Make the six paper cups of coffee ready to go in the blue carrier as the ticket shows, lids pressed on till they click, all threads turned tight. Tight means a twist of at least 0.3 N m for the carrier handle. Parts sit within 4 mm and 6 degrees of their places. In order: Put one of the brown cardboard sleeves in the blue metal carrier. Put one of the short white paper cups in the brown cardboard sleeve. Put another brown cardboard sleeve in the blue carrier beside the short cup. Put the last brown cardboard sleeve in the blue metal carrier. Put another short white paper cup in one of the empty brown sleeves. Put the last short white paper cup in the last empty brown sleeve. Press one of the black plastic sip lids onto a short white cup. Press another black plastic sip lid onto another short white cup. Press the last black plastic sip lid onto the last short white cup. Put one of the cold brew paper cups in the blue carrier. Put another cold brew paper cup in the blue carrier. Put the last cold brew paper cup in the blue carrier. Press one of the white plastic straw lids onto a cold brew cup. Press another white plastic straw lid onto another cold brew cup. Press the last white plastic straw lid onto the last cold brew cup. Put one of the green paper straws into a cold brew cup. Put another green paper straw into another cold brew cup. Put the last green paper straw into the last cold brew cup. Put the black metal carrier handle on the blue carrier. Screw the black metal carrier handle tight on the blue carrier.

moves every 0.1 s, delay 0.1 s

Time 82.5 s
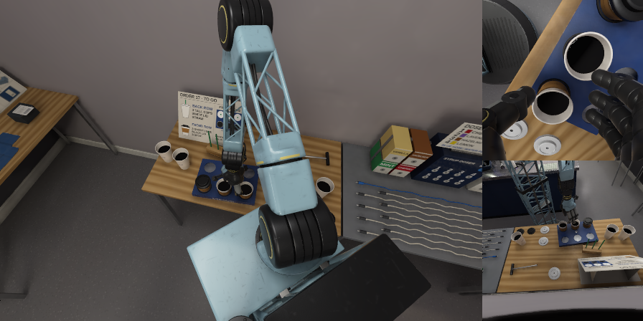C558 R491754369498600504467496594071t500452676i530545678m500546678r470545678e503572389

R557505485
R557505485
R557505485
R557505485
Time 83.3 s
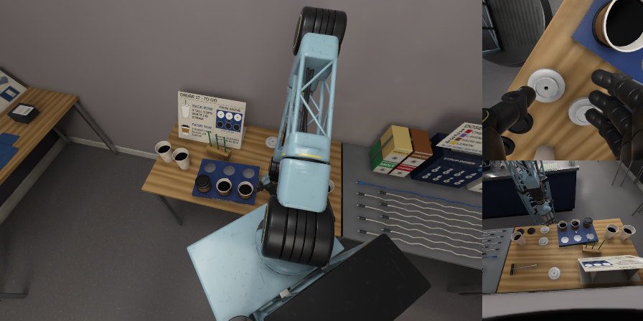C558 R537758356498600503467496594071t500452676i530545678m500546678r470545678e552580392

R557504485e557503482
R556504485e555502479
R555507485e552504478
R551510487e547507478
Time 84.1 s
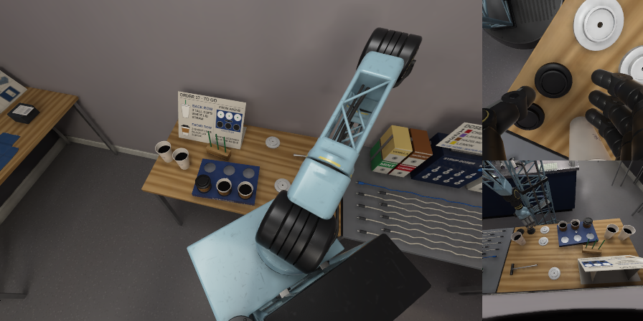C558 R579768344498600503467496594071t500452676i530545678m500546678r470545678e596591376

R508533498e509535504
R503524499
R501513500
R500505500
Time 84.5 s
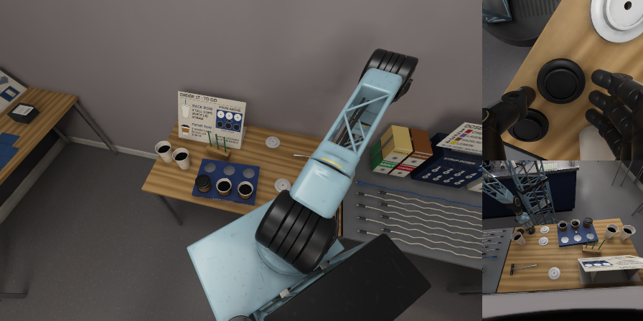C558 R582779343498600503467496594071t500452676i530545678m500546678r470545678e598601376

hold
hold
hold
R500506500
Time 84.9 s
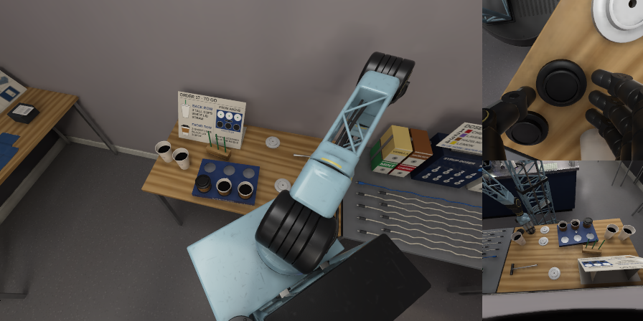C558 R582781344499600503467496594071t500452676i530545678m500546678r470545678e598602377

R500512500t500502500i500498500m500498500r500498500
R500515500t500505500i500495500m500495500r500495500
R500512501
R500508500t500505500i500495500m500495500r500495500
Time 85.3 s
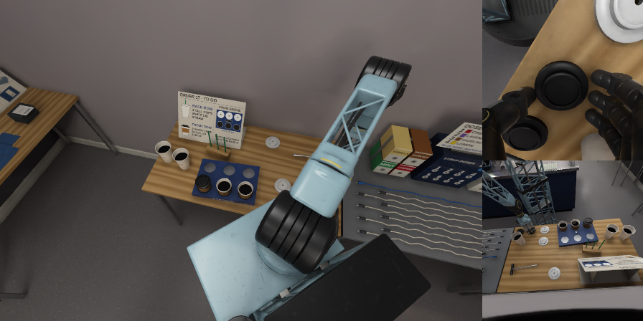C558 R582785344499600503468496595066t500454676i530543678m500543678r470543678e598608378

Rt500501500i500499500m500499500r500499500
R500502500t500504499i500498500m500497499r500498500
R500503500t500506499i500497500m500497499r500497500
hold
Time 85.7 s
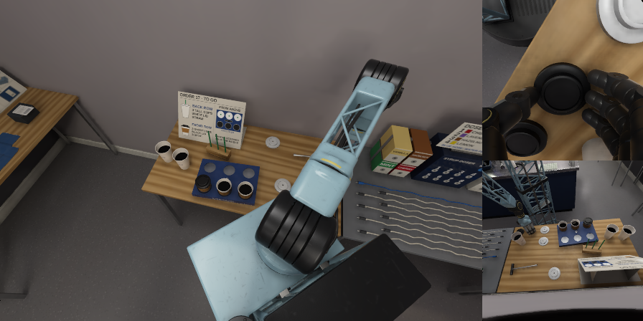C558 R582787344499600503468496595061t500457676i530540678m500541678r470540678e598609378

hold
R500499500
R500495500
R500489500t500504500i500498500m500495500r500498500
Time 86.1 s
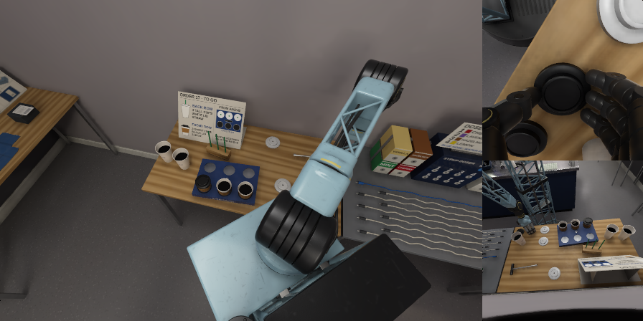C558 R582786344499600503467496594056t500460675i530537678m500540678r470537678e598608378

R500484500t500502500
R500483500i500499500m500497500r500499500
R499486499m500497500
R500491500t500501500
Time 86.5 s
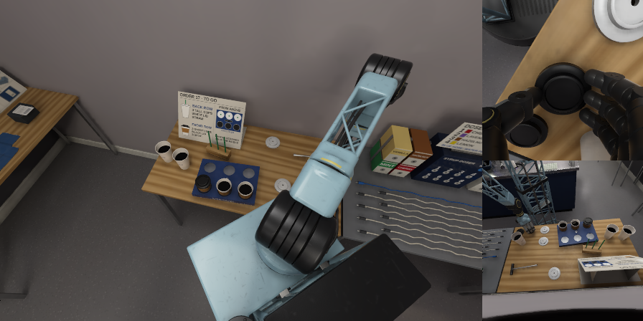C558 R582781344499600504467496594054t500461675i530536678m500539678r470536678e598602377

hold
hold
Rt500501500m500498500
Rt500500501
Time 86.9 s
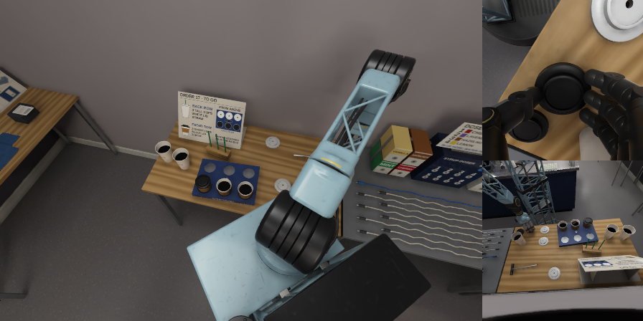C558 R582779344499600503467496594055t500461676i530536678m500539678r470536678e598601377

R499496500
R498490500
R491484503t500501499
R479481508t500501499
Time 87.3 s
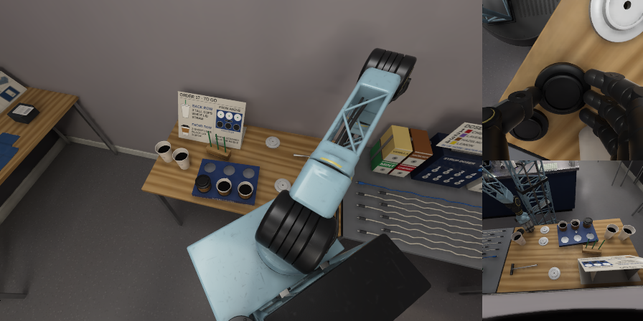C558 R581777344499600503468496595055t500460677i530536678m500538678r470536678e596597377

R465480513
R454481518
R448482519e450483521
R447482519e447482519
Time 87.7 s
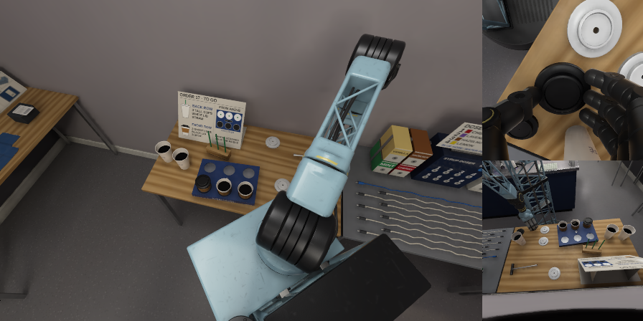C558 R567769350499600504467496594055t500460676i530536678m500538678r470536678e580590385

R447482519e445481516
R446482519e444480513
R446482519
R447481519
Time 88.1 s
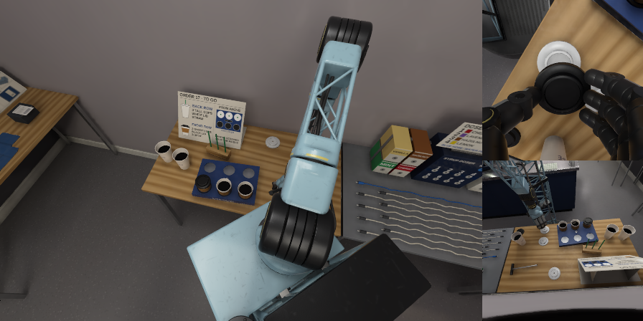C558 R549762356499600503468497595055t500460676i530536678m500538678r470536678e563584390

R447481519
R447482519
R448483519
R450484519
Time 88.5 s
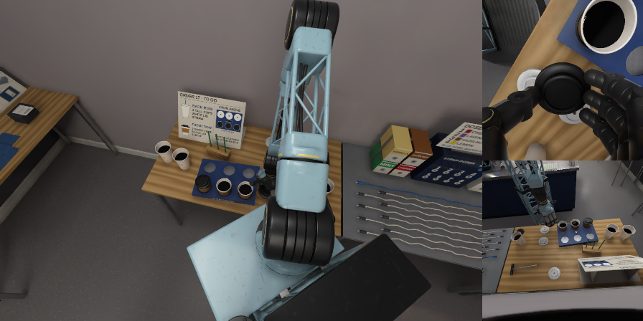C558 R527755364499600503468497595055t500460676i530536678m500538678r470536678e539574391

R457491516
R468503512
R481513507
R491517504
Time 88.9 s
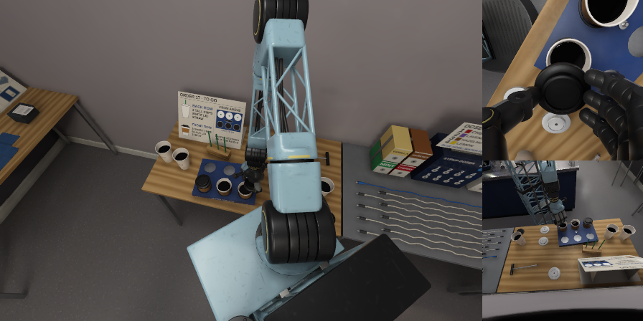C558 R509752371499600503468497595055t500460676i530536678m500538678r470536678e518570390

R497514502
hold
hold
hold
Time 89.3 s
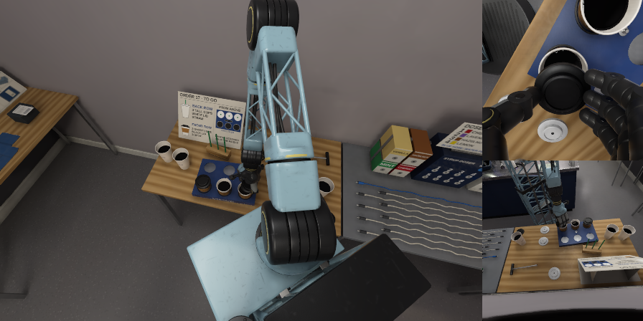C558 R508757372499600503467497594055t500460676i530536678m500538678r470536678e517574392

hold
R494503498
R489507497
R487510496
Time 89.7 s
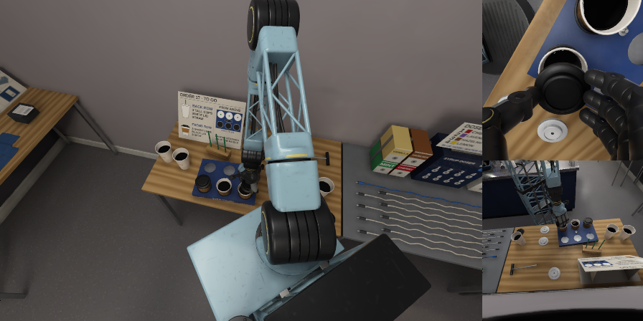C558 R506757372499600503467497594055t500460676i530536678m500538678r470536678e515576392

R490512497
R495510498
R498508499
R500507500
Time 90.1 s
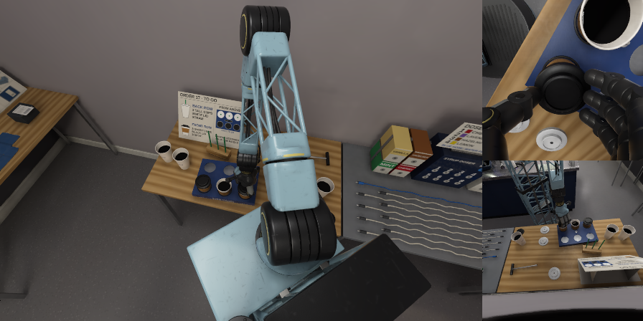C558 R503761371499600503467497594055t500460676i530536678m500538678r470536678e513579394

R500507500
R500507500
R500508500m500499500
R500509500m500499500e504510504
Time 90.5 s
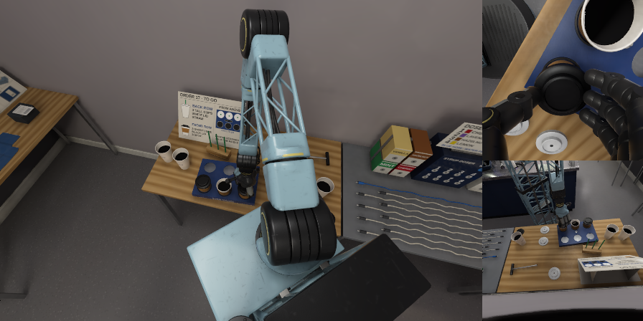C558 R503764371499600503467496594055t500460675i530536678m500539678r470536678e513582395

Rt500499500m500500501
R500508501i500501500m500500501r500501500
Rt500498501i500502500m500501501r500502500
Rt500497501
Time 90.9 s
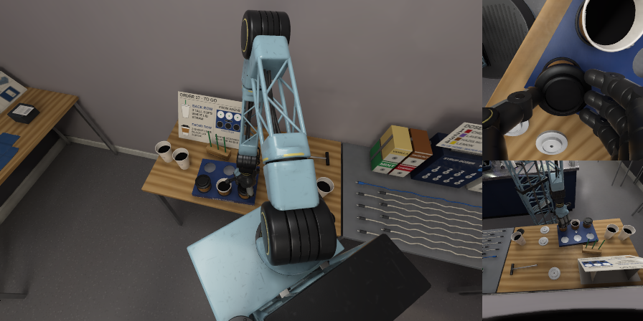C558 R503764371499600503467496594055t500461675i530536678m500539677r470536678e513582395

R500508500t500495501i500504500m500504501r500504500
Rt500490501i500508500m500509501r500508500
Rt500488501m500510501
Rt500486502m500511502
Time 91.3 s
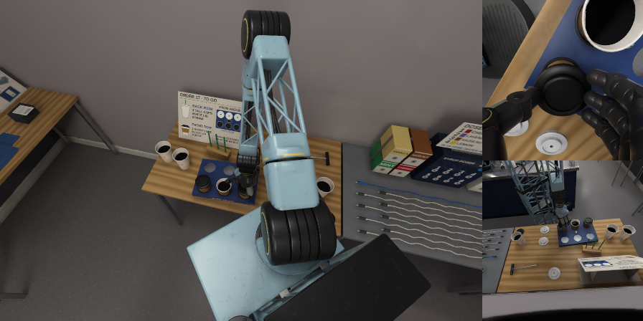C558 R503764371499600503467496594056t500460674i530542678m500539676r470542678e513582395

Rt500485502m500513503
Rt500484502m500514503
R500505500t500484502m500514503
R500499499t500498500m500506501
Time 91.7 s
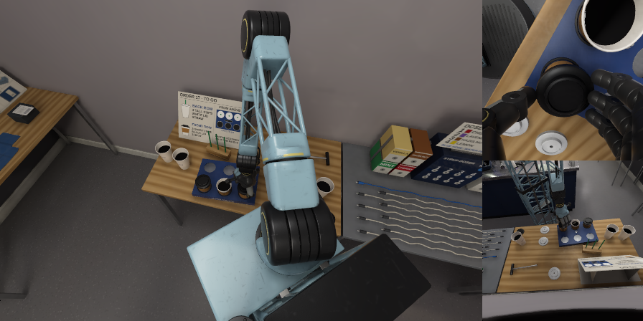C558 R503764371499600504467496594076t500450676i530545678m500549678r470545678e514583395

R500491500t500505500m500499500
R500486499t500508499m500496499
R501481500500501500500m500493499
R503476499m500493499
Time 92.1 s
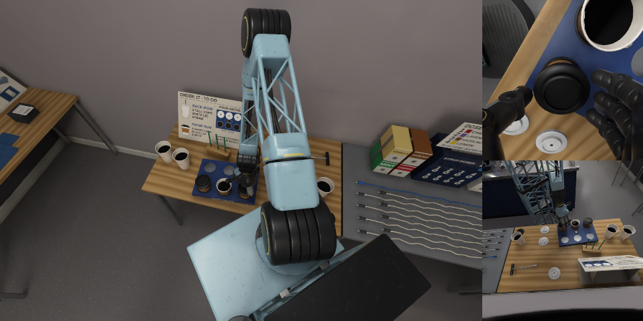C558 R503761371499600504467496594078t500450676i530545678m500551678r470545678e514578393

R512479496
R524487493
R539496489500501500500
R550499486
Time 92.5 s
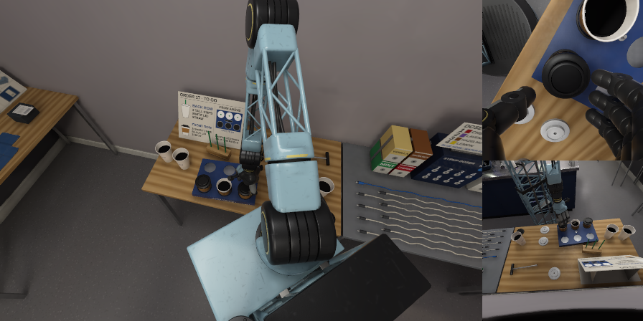C558 R508754369499600504468496595071t500452675i530545678m500546678r470545678e518572391

R556500482500501500500
R557499482
R557499482500501500500e563503493
R557499483e563501489
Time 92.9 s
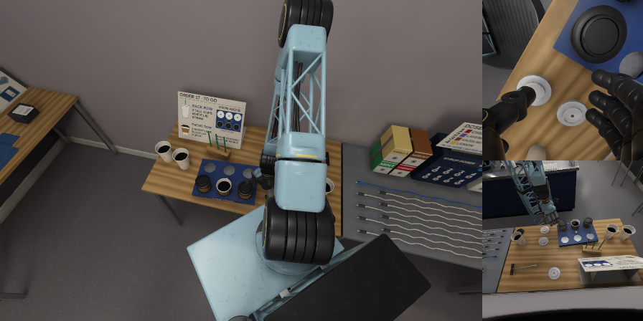C558 R528754363499600504469496595071t500452675i530545678m500546678r470545678e540573391

R557499482499502500500e562500485
R558499482e559499481
R557499483500501499500e557498478
R557499483500501499500e555497474
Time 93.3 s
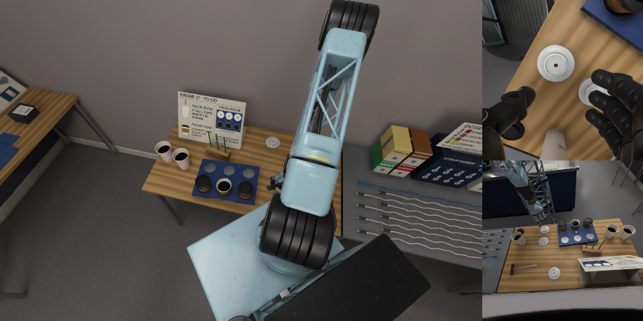C558 R551753355498600503471496596071t500452675i530545678m500546678r470545678e566573385

R557499483e554495471
R557499482500501500500e552495468
R557499482500501500500
R556500482500502500500
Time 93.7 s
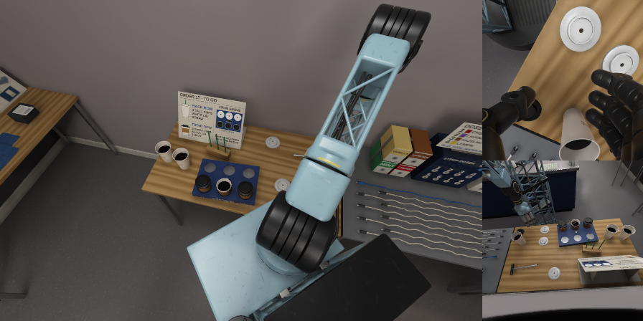C558 R577753347499600504472496596071t500452675i530545678m500546678r470545678e593571369

R553503484
R549508485
R542514487500501500500
R536520489
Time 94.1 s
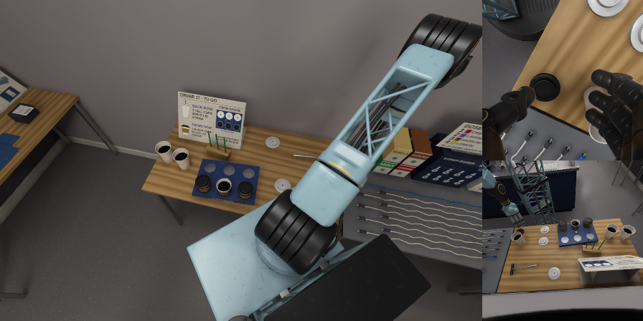C558 R595754341499600504473496596071t500452675i530545678m500546678r470545678e606571358

R529528491500502499500
R524534493
R517539495
R511541497500501500500
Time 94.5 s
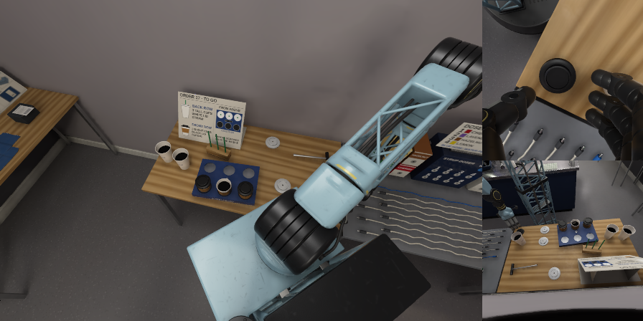C558 R608765337499600504475496597071t500452675i530545678m500546678r470545678e617581352

R506536498
R502527499
R500515500500500499500
R499506500
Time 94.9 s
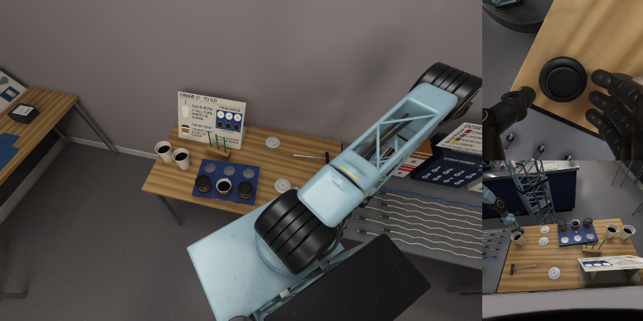C558 R611779336498600503476496597071t500452675i530545678m500546678r470545678e622596352

hold
hold
R499506501
R498512503t500502500i500498500m500498500r500498500
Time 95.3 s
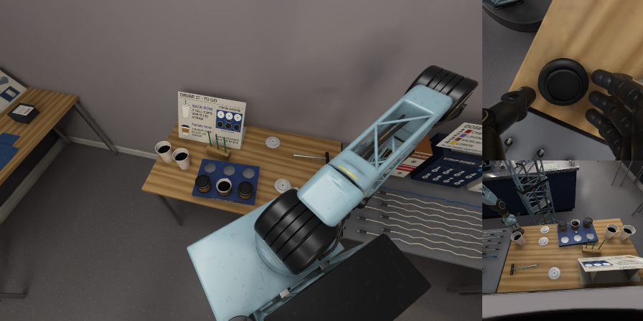C558 R611781336499600503476496597071t500452675i530545678m500546678r470545678e621599354

R498515503t500505500i500495500m500495500r500495500
R500512502
R500508499t500505500i500495500m500495500r500495500
Rt500500501i500499500m500500501r500499500
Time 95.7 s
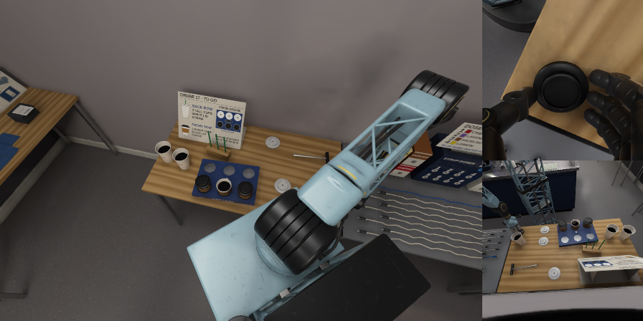C558 R611786337499600503476497597064t500455675i530542678m500542678r470542678e621603355

R500502500t500503500i500498500m500498500r500498500
R500503500t500505500i500497500m500497500r500497500
hold
hold
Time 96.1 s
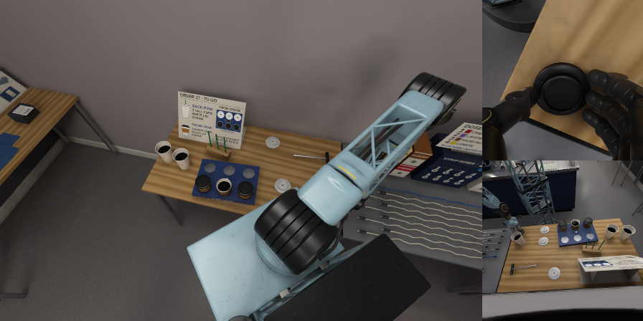C558 R611787337499600503476497597061t500457676i530539678m500541678r470539678e621604356

R500499501
R500495501
R499489500e503488493
R500484499t500504500i500498500m500495500r500498500
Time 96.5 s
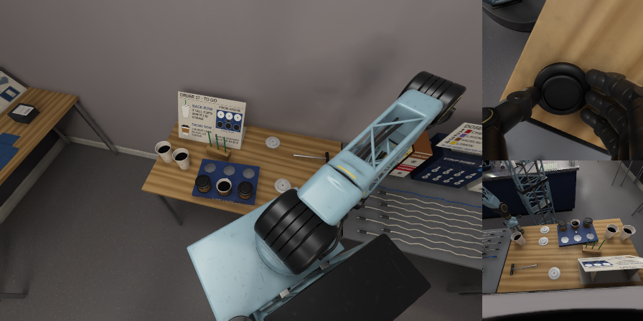C558 R611786337499600503476497597059t500459676i530537678m500541678r470538678e621604356

R500482499t500503500i500499500r500499500
R499485500t500502500m500496500
R499492501t500501500m500496499
hold
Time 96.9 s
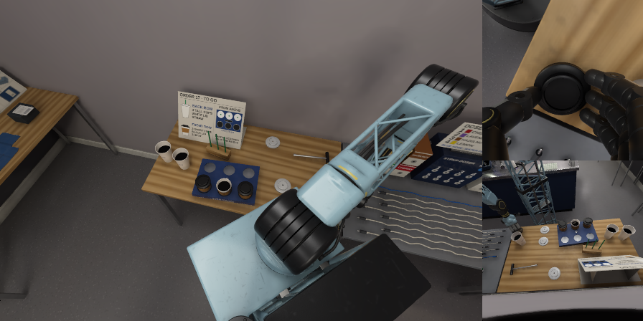C558 R611780337499600503476496597058t500459676i530536678m500541679r470537678e621597354

Rt500501500i500501500r500501500
R500499500m500497499
hold
R500495500t500501500
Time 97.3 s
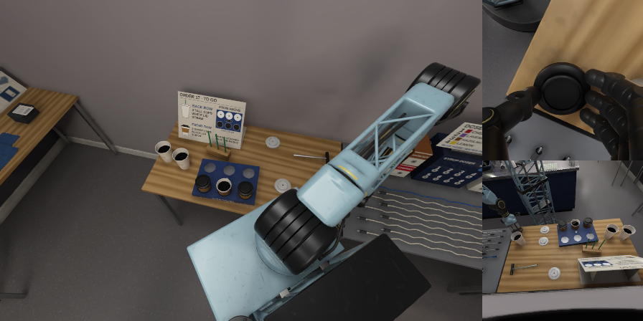C558 R611779337499600503476496597059t500459676i530537678m500541679r470537678e621596353

R500489500
R498477500
R495466501
R491459503
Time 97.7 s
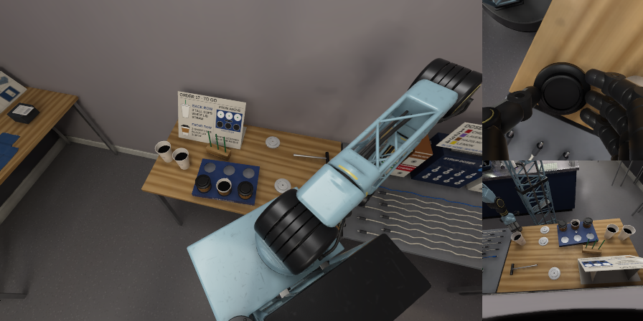C558 R610773337499600504476496597059t500459676i530537678m500541678r470537678e619587352

R485460505
R478464506
R472470508
R466477510499500500500
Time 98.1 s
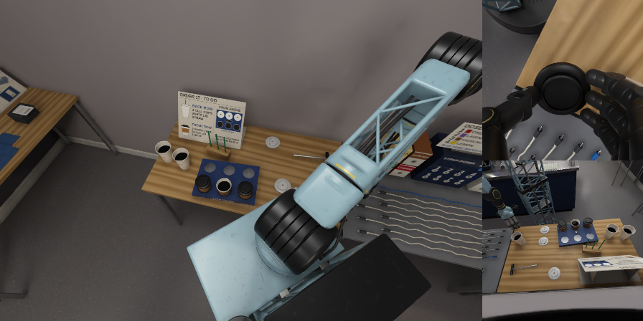C558 R605759339499600504476496597059t500459676i530537678m500541678r470537678e613575352

R460483513
R454489515
R448495515
R444499515
